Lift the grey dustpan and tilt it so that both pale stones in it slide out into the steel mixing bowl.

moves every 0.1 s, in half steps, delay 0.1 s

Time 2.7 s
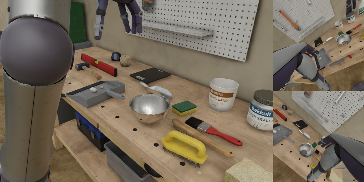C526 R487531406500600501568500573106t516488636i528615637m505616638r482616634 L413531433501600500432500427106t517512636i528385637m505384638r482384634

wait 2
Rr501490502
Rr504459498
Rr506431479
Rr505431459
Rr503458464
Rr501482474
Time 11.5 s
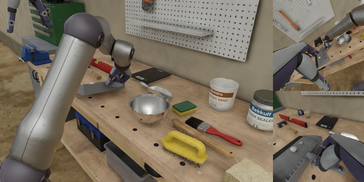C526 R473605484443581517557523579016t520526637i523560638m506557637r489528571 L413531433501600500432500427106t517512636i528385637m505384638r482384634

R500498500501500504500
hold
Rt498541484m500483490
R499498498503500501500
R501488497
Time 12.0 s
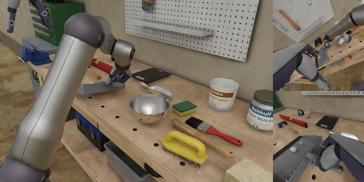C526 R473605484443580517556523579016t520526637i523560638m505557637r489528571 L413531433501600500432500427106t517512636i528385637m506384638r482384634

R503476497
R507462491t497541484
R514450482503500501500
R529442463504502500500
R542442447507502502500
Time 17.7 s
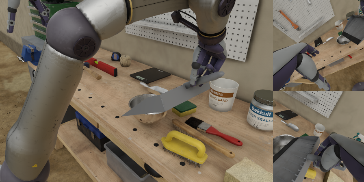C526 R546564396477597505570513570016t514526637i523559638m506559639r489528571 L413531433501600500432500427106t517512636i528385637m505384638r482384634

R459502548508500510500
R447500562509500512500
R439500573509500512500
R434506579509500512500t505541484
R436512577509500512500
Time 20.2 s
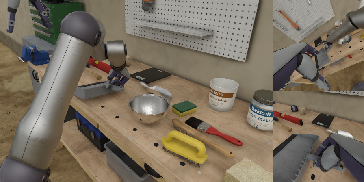C526 R473610484451585517565523572016t514527637i523559638m506559639r489528570 L413531433501600500432500427106t517512636i528385637m506384638r482384634

R502536499
R502528499
R499518498t509542484i499484493m500480488
hold
hold
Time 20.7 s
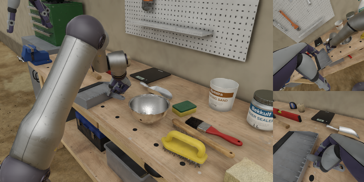C526 R473618484451585518565522572016t512525637i523557637m505559639r489528570 L413531433501600500432500427106t517512636i528385637m506384638r482384634

R500500500500500500500t511543483i499486493
hold
hold
hold
Rt510537487i499488495m500483491
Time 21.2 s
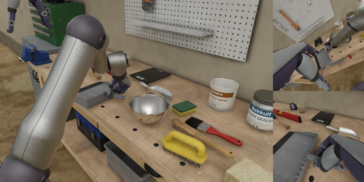C526 R473618484451585519565521573016t513526637i523557637m506559638r489528570 L413531433501600500432500427106t517512636i528385637m506384638r482384634

Rt504516497i500495498m500493497
Rt500499500i500501500m500501500
Ri500501500m500501500
Rt500499500i500502500m500502500
Rt500499500i500502500m500502500
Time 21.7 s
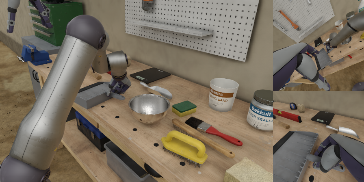C526 R473618484451585518565522573021t512523637i523559637m506561639r489528570 L413531433501600500432500427106t517512636i528385637m505384638r482384634

Rt501497499i500505500m500505499r500500501
Rt503496499i501514500m500515499r500501509
Rt503498499i501515500m500514499r500501512
Rt503502500r500501512
Rt501504501i501506501m500504500r500502509
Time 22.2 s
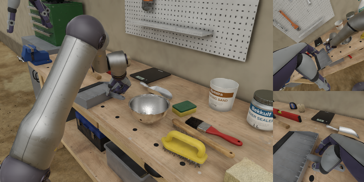C526 R473618484451585518565522572039t515519636i524573637m505575638r489529580 L413531433501600500432500427106t517512636i528385637m505384638r482384634

R500494500498500501500t501498501i501508501m500507500r500502506
R497484499496500500500t501491500i501513500m500512500
R496464495t501486500i502516500m500516500
R497442493i501512500m500512500r500500501
R494424485t500494500
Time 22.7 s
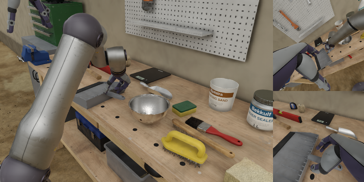C526 R473613483451586516565524572063t517511637i526590638m505591638r489531587 L413531433501600500432500427106t517512636i528385637m506384638r482384634

R491412476
R488408464i500501500
R486414458
R484424455
R486442458
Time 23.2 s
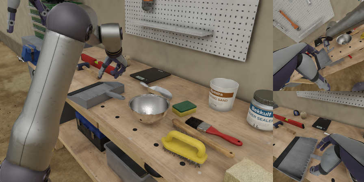C526 R470589475451586517566523572070t517508637i526594638m505594638r489531588 L413531433501600500432500427106t517512636i528385637m505384638r482384634

R489458466
R491474478
R495488487
hold
hold
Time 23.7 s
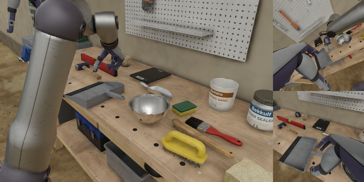C526 R467581468451586517565523572070t517508637i526594638m506595638r489531588 L413531433501600500432500427106t517512636i528385637m505384638r482384634

hold
hold
hold
hold
hold
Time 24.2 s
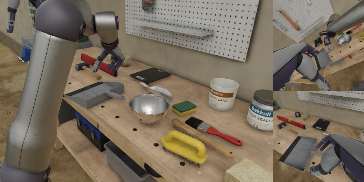C526 R467581468451586516565524572070t517508637i526594638m505595638r489531588 L413531433501600500432500427106t517512636i528385637m505384638r482384634

hold
hold
hold
hold
hold
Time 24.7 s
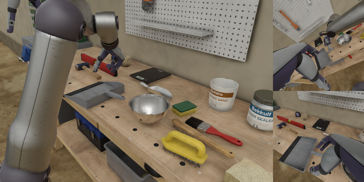C526 R467581468451586516565524572070t517508637i526594638m506595638r489531588 L413531433501600500432500427106t517512636i528385637m506384638r482384634

done
